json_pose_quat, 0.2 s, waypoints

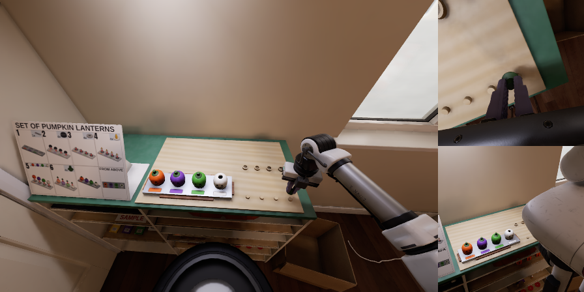R 526 -312 941, 0 -1 -100, -38 -92 1, 11. Base. Camera 253 -8 1448, 73 -7 -68, -9 -100 0
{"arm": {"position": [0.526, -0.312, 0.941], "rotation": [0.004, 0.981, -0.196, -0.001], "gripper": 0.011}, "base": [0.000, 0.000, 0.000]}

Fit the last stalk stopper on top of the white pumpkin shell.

{"arm": {"position": [0.529, -0.301, 0.978], "rotation": [0.004, 0.981, -0.196, -0.004], "gripper": 0.007}, "base": [-0.001, 0.000, 0.000]}
